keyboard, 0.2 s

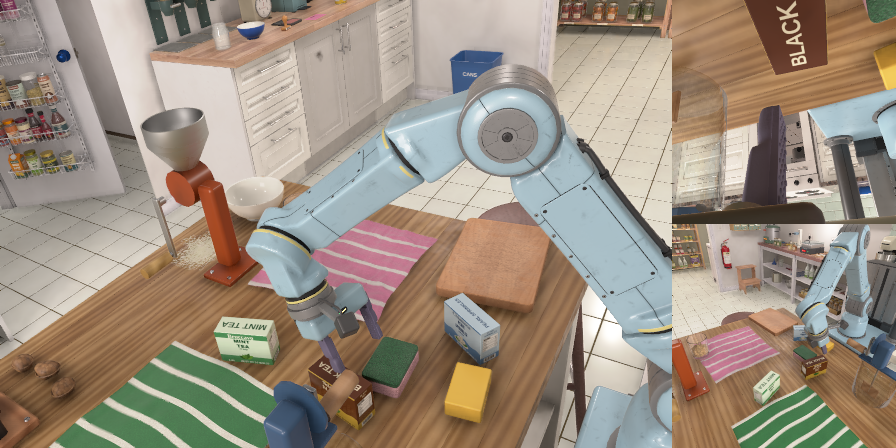R -62 589 566, 29 92 -27, 69 -1 73, 72. Camera 1624, -6 53 84, 99 11 0

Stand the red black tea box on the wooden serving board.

> a11 f11 s13
